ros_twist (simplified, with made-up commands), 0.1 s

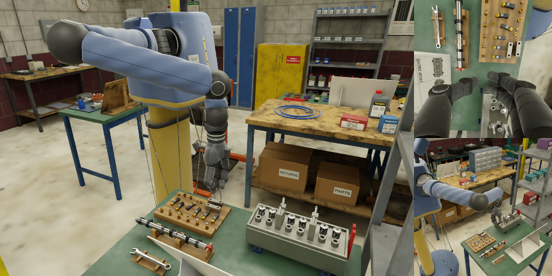R 631 -478 228, -1 0 -100, -21 98 0, 15, tips 0 -20 177, 15 18 178, -15 18 178. Camera 1124 -1099 763, -59 70 -41, 77 64 -2

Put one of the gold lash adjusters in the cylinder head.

twist: {linear: {x: -0.048, y: -0.016, z: -0.228}, angular: {x: 0.00, y: 0.00, z: 0.00}}
gripper: {position: 0.015}
thumb: {thumb_x: 0.000, thumb_y: 0.000, thumb_z: 0.000}
index: {index_x: 0.000, index_y: 0.000, index_z: 0.000}
middle: {middle_x: 0.000, middle_y: 0.000, middle_z: 0.000}
